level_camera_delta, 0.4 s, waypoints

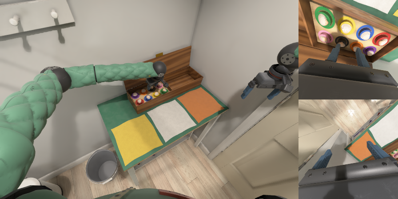R 493 469 405, 0 100 0, -100 0 4, 110. L 18 679 679, -17 95 28, -82 2 -58, 48. Base. Head 2 50. Camera 812, 0 77 64, 100 0 0

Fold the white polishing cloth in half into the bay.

R500500500 L493491433488450489500 B500500500
